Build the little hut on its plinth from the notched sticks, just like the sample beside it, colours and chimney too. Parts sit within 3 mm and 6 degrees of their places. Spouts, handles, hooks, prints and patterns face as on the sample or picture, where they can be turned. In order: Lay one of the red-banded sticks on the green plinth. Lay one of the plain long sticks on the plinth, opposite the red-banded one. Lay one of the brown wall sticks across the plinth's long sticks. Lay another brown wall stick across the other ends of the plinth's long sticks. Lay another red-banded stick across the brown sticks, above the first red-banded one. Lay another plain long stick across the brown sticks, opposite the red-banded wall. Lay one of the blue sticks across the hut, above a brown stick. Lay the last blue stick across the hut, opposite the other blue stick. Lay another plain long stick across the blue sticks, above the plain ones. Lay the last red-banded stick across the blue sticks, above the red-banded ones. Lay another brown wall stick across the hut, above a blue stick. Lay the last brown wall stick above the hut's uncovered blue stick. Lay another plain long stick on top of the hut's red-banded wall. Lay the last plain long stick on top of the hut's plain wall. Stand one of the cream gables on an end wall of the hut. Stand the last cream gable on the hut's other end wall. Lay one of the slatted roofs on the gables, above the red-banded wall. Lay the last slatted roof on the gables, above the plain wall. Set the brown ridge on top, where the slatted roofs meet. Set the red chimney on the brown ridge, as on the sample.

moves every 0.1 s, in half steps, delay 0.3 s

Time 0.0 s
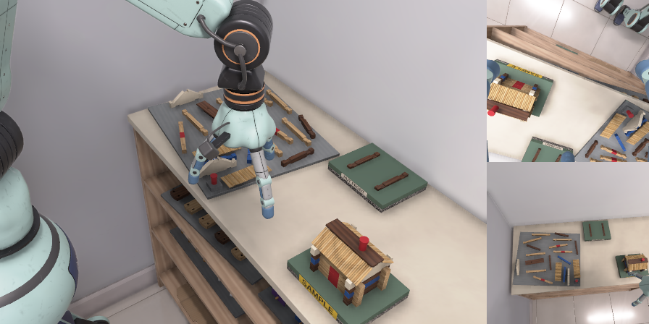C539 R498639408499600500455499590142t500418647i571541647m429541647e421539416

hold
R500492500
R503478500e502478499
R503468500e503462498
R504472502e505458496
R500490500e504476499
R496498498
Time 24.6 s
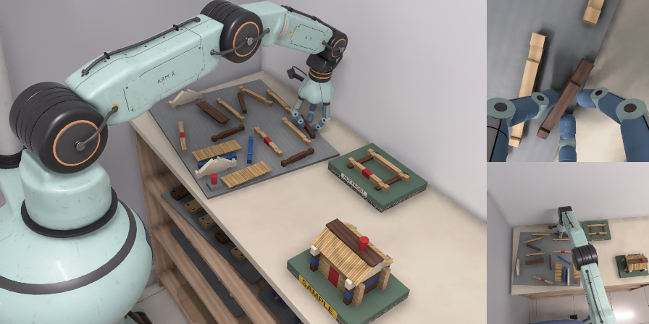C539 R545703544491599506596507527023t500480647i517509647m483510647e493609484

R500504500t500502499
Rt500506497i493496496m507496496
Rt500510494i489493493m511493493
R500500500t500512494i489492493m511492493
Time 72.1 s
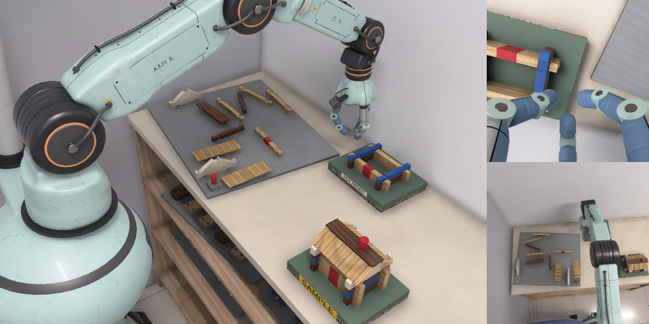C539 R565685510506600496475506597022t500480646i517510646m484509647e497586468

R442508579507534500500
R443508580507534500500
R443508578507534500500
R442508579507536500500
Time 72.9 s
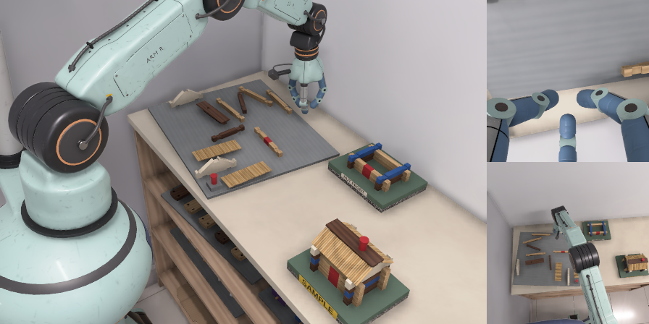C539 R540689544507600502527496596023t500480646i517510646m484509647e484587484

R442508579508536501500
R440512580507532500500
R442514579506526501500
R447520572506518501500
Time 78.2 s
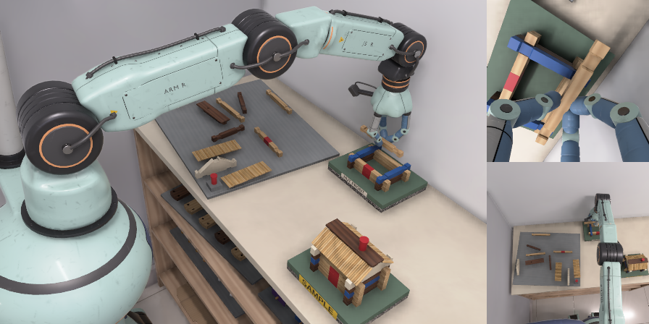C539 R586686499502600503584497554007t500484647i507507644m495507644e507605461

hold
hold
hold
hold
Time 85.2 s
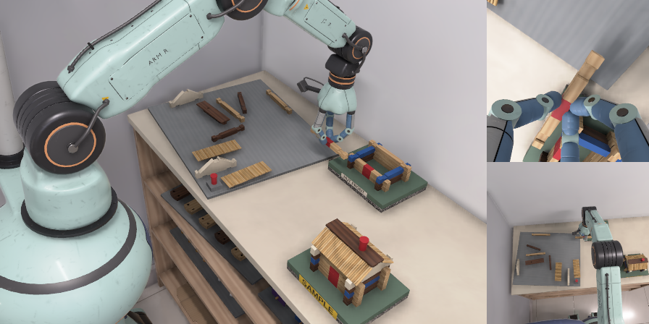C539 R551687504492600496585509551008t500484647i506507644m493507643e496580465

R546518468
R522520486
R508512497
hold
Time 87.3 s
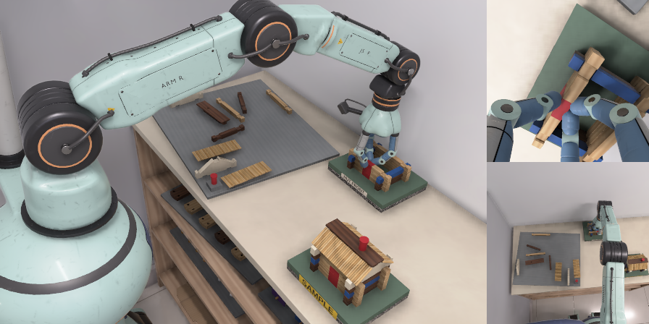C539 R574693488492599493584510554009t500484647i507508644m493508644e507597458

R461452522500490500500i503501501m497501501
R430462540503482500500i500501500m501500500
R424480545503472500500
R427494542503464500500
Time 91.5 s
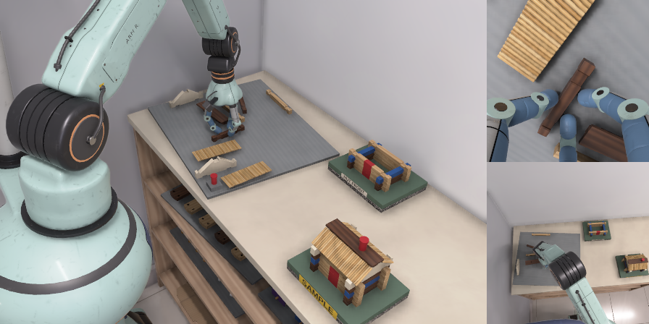C539 R487703535504600494443507582023t500481647i517510647m484510647e464572490

Rt500509496i491494495m509494495
Rt500513494i487492491m514492492
R500496500i490492492m511492493
R503476498i492492494m509492494
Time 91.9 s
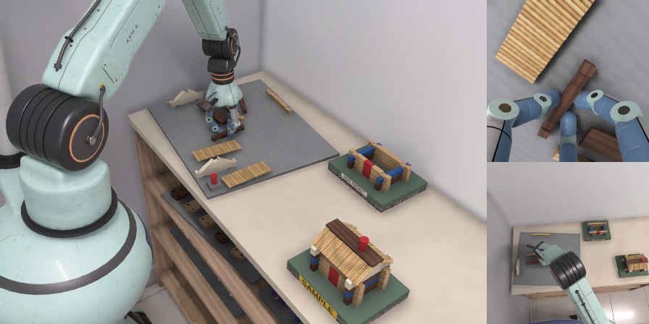C539 R487704535504600494443507582016t500482647i512508647m487508647e464573490

R512456496t500512495
R541448484m507493495
R571450472
R594462462
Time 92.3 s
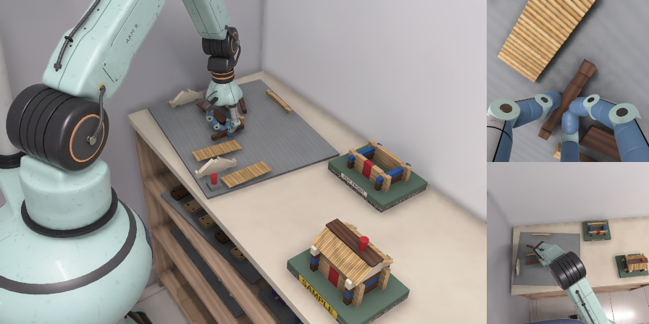C539 R488702535504600494443507582007t500484647i506507644m494507644e464571489

R599476458
R600484460
R600486460499502498500
R602488459
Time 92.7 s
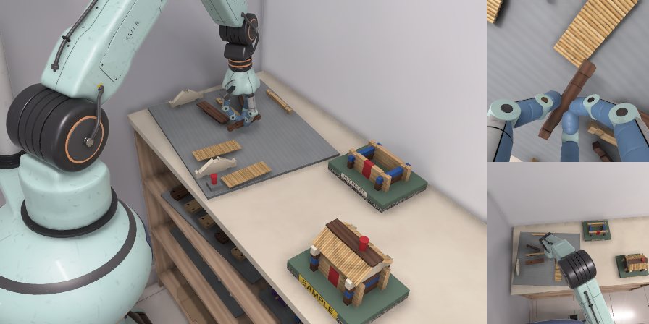C539 R501692530504600494443507582007t500484647i506507644m494507644e468566482

R603488458499502498500
R600490460
R597488460500502500500
R600488457
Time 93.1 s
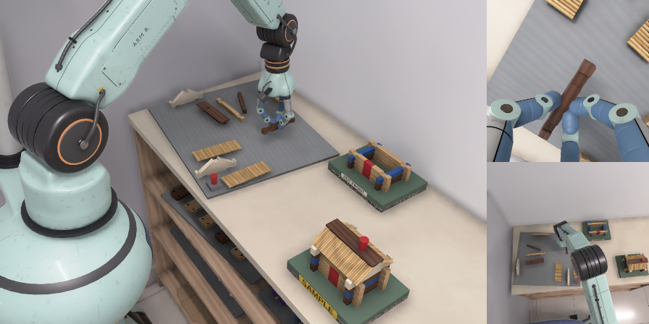C539 R523688522504600494444507582007t500484647i506507644m494507644e478569476

R603488458499502498500
R600492460
R598494461
R590502463
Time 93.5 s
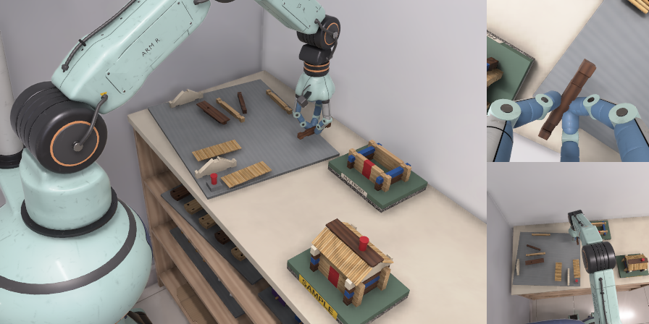C539 R546686513503600494444507583007t500484647i506507644m494507644e488575471

R576510468
R550518480
R526520491
R509512496
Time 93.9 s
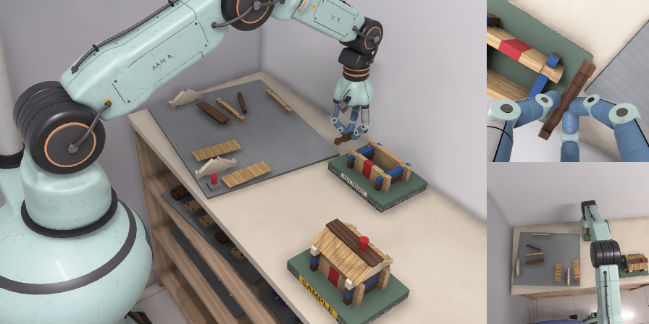C539 R567685505503600494445507583007t500484647i506507644m494507644e498586466

R502504499
hold
hold
R498502501499502498500
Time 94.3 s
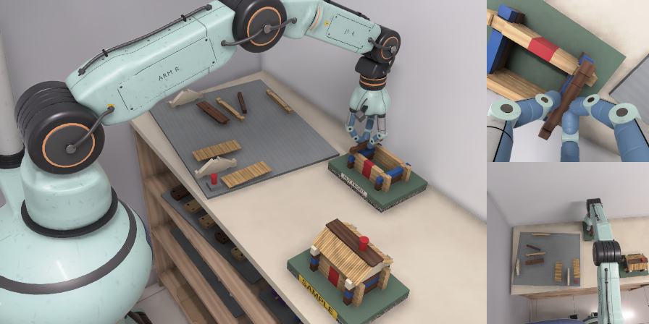C539 R574688502503600493445507583007t500484647i506507644m494507644e502594465

R500504503495504496500
R501506502495504496500
R500508500
R500510500
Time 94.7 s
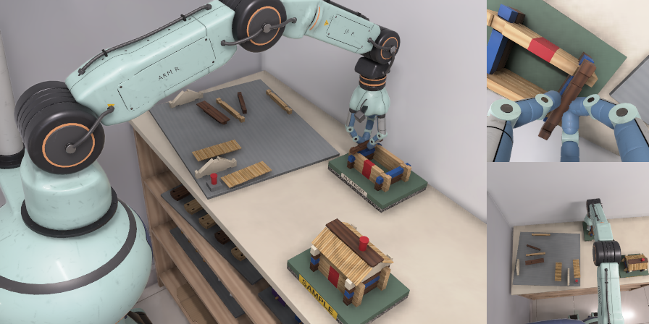C539 R574688502504600493445508583007t500484647i506507644m494507644e502593465

R500510500
Rt500513494i494493496m507492495
hold
hold
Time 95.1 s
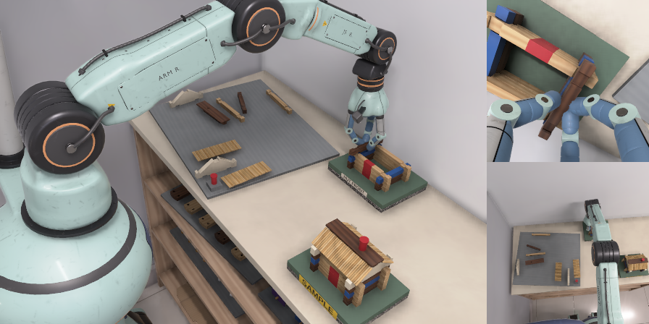C539 R574690502506599491447511584007t500484647i506507644m494507644e502595466

R500502500t500506497i497496498m503496498
R500504500t500499500i500500499m501500500
Rt500498500i502501500m498501500
R498496501t500496500i504502500m496502500
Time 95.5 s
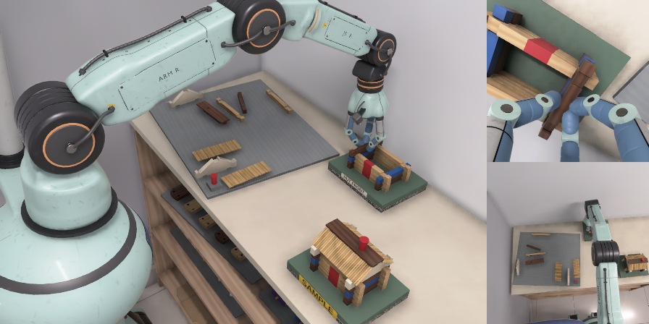C539 R574691502506599491447511584007t500484647i506507644m494507644e502595466

R497478502
R493458508
R470454530500494500500t500500499i504501501m496501501
R445462554501488502500t500501500i505501502m495501502
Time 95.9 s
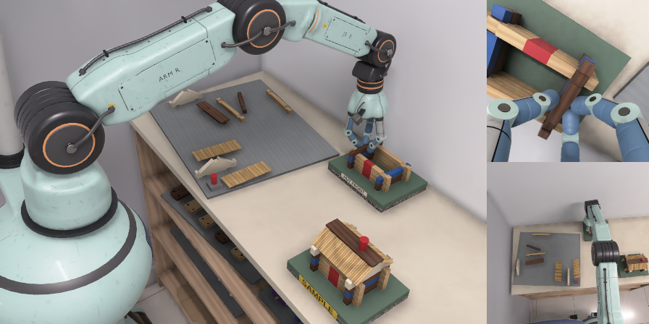C539 R574691502506599491447511584012t500481647i508508644m492508644e502595466

R429480568500478503500t500501500i505501502m495501502
R427498570500470503500i504501501m496501501
R427508570501466502500i503500501m497500501
R429510566502464503500
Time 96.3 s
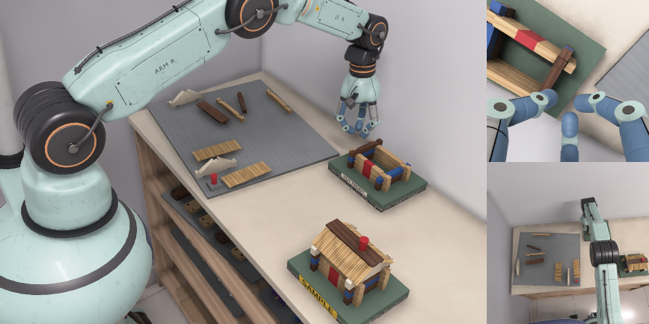C539 R567682509506599491443510582018t500480647i512509645m488509645e497587469

R429512566502462503500
R430512567501464502500
R429512566501464502500
R429514566501464502500
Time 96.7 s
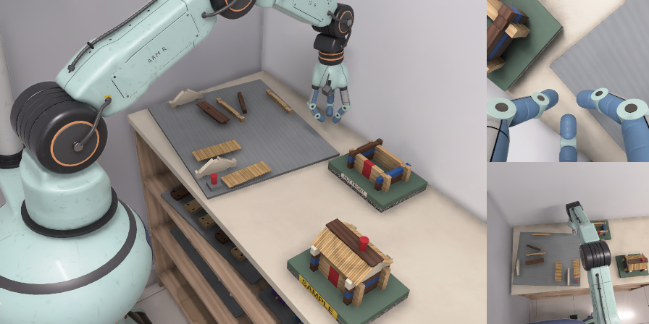C539 R551683523506600493425509566023t500480647i516510646m484510646e489582475

R432512563501464502500
R429512566501462502500
R429512566501462502500
R432512566501464502500
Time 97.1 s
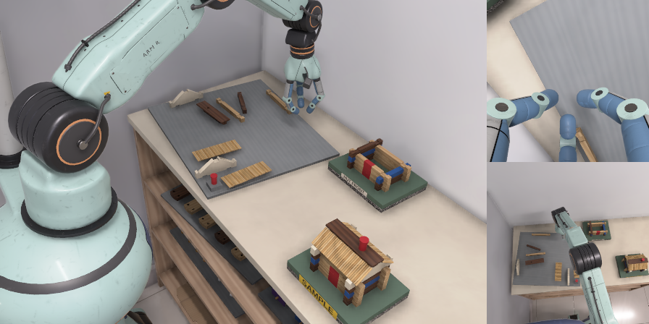C539 R536686537507600496410508543023t500480647i517510646m483510647e482581482

R430512567501464502500
R429514566501464502500
R428516567502466499500
R427518570502468499500
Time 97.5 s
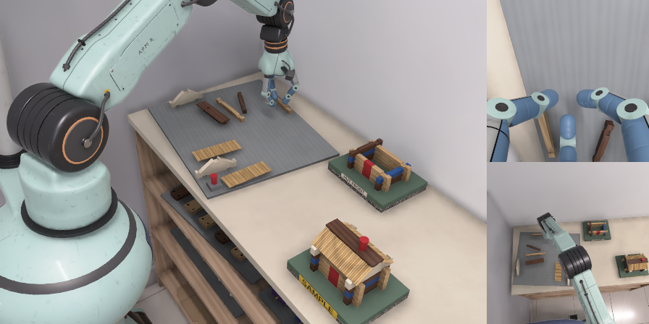C539 R520688551507600498402507516023t500480647i517510646m483510647e475583489

R436526561500476500500
R449528548501486502500
R467528530503494500500
R484524515
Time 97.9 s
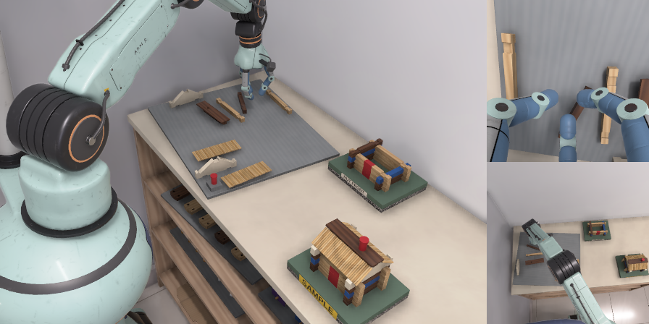C539 R506691564507600500401507493023t500480647i517510646m483510647e467588497

R496512505500500500500
hold
R500500500
hold
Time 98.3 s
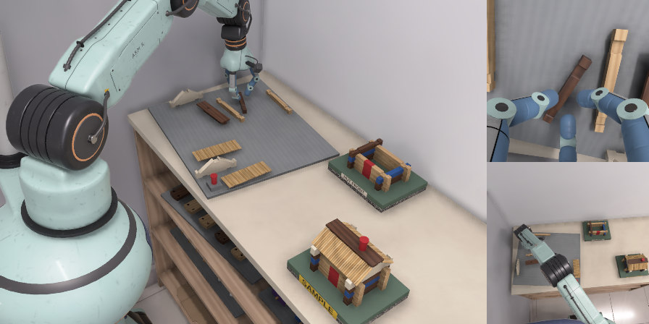C539 R496698573507600501402507483023t500480647i517510646m483510647e463594501

R500502500
R502510499
R500520497
R499524498
R500522500
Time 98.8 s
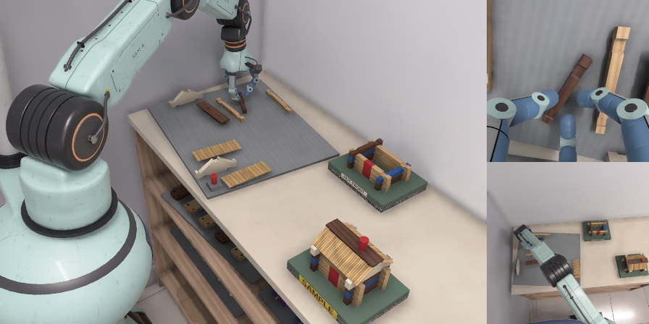C539 R496699573507600501402507483023t500480647i517510646m483510647e463595502

hold
hold
R500500500
hold
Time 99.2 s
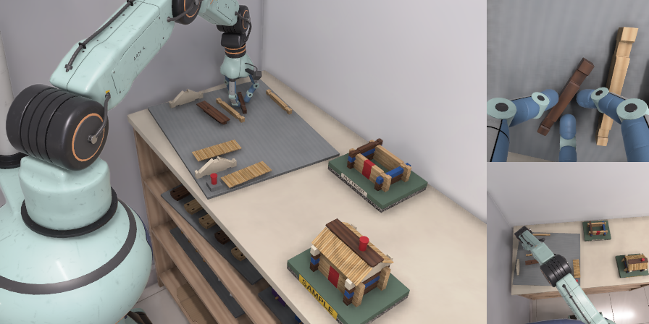C539 R496703573507600501402507483023t500480647i517510646m483510647e463598502

Rt500506500i496498500m504497500
R500502500
R500504500t500506500i496498500m505497500
R500504500t500500499i496497500m500500499
R500504500t500504498i498498499m503498499
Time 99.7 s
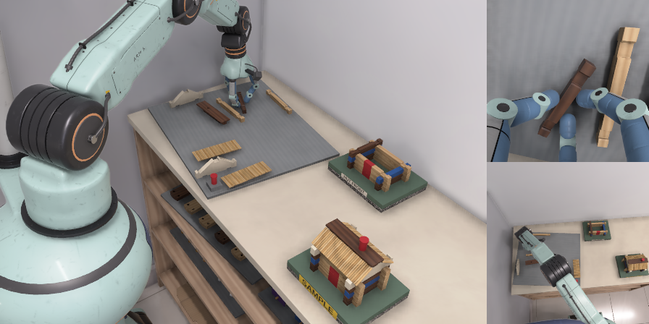C539 R496703573507600501402507483020t500482647i515509647m485509647e463598502

R500504500t500509496i494495496m507495496
Rt500513494i490493493m512492493
Rt500514494i489492493m512491493
R500496500m508491495
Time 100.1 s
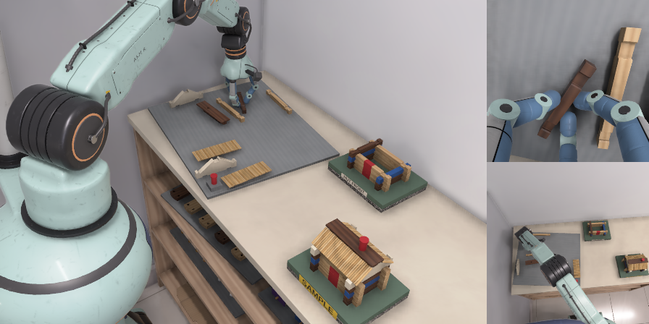C539 R496704573507600501402507483015t500483647i512508647m487508646e464598502

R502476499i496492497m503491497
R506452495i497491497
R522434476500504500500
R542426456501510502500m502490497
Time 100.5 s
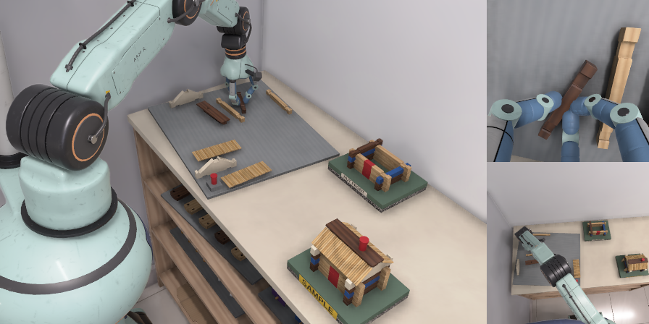C539 R496703573507600501402507483008t500484647i507508644m494507644e464598502

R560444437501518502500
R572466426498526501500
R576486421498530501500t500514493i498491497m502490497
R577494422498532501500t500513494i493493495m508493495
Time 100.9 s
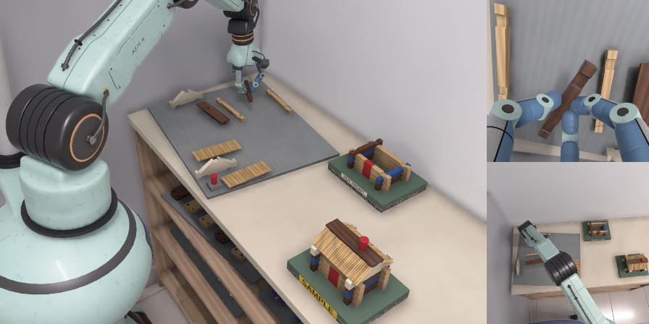C539 R503689567507600502401507489008t500484647i507507644m493507644e465588498

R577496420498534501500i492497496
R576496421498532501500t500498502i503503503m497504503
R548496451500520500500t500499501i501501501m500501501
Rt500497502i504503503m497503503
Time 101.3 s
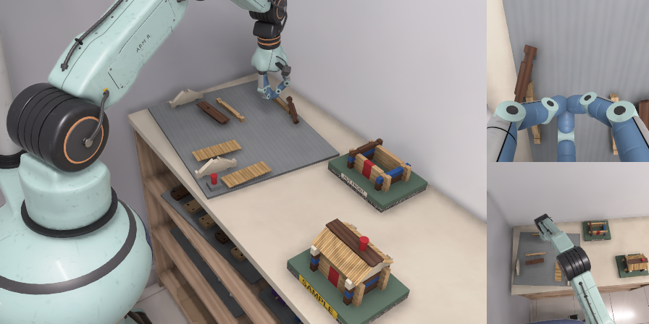C539 R518686552506600500401506508000t500491644i507502643m493502643e473580489

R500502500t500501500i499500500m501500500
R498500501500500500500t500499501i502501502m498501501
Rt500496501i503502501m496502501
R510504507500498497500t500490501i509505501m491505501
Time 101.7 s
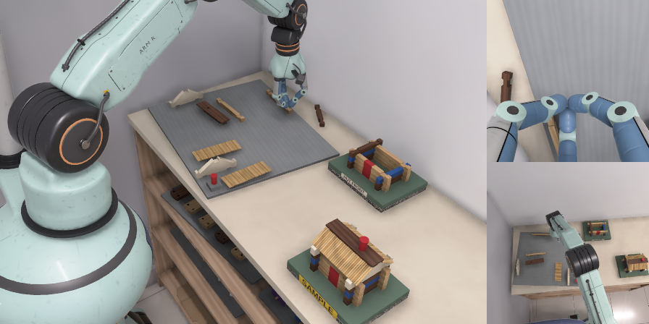C539 R528686541505600499403505524004t500490646i509505645m492505646e479578483

R525514516501498494500
R534520525500494487500
R538520527499488478500
R536520528498486471500m499501500
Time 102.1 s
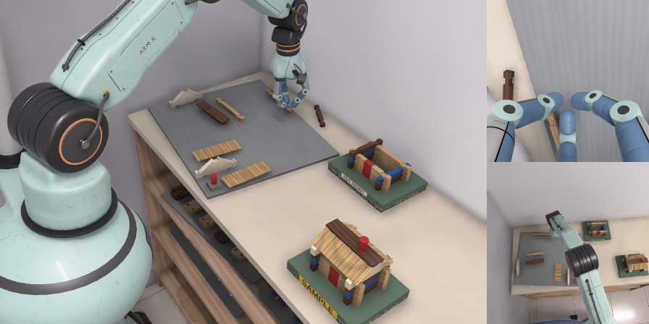C539 R530686542506600499403506523015t500484647i513507646m487507646e479579484

R534520525499486468500
R534520525497486470500
R534520525497486470500
R535520526497486470500
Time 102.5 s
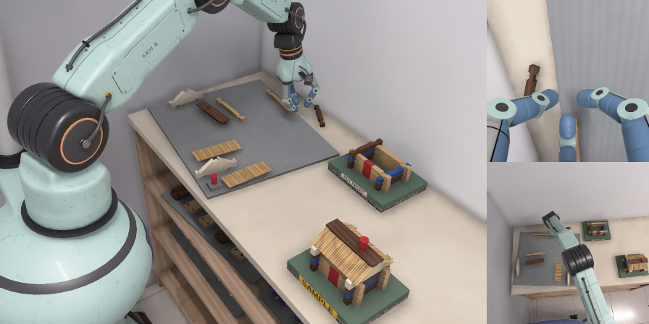C539 R537690547520598500403519516023t500480647i517510646m483509647e479585487

R533522528496486471500
R532520526497488472500
R534520525496490475500
R527516520497494482500
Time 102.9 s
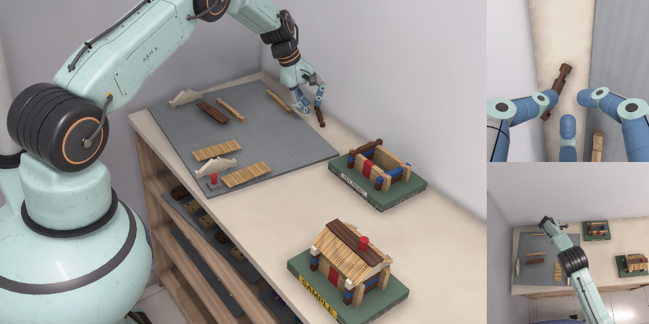C539 R546695554543590501410543504023t500480647i517510646m483510647e478591491

R521514514497496490500
R512508509
R505502504
hold
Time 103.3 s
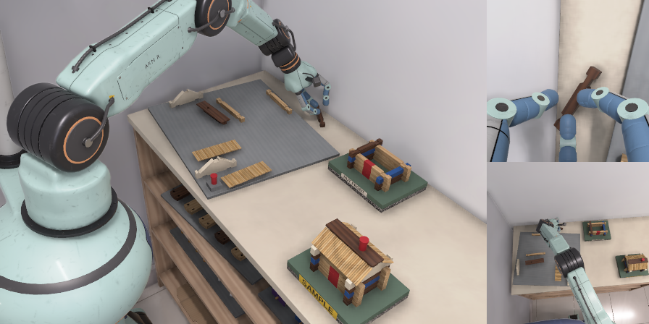C539 R553699559556583502417556497023t500480647i517510646m483510647e478600495

hold
R500510497500496500500
R500518497500494500500
R500520497
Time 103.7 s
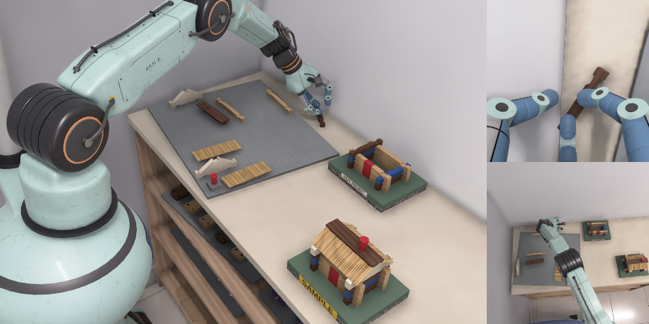C539 R554699559557582502418557497023t500480647i517510646m483510647e478603495

R502514499502498499500
hold
R500506500500500500500
hold
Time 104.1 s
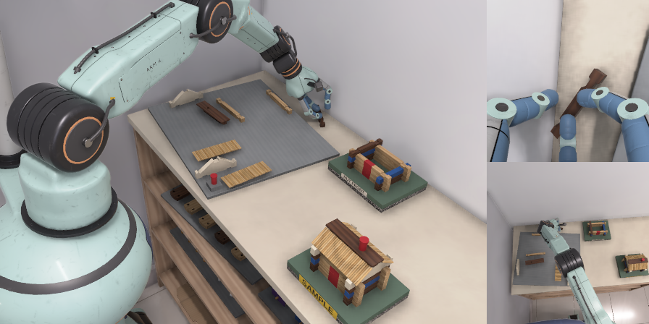C539 R554703559557582504418557494023t500480647i517510646m483510646e478604495

Ri500502501m499502501
hold
Ri500503501
R502504499m499503501
R502504496i500504502
R501504492m499504502
R501504484i501504502
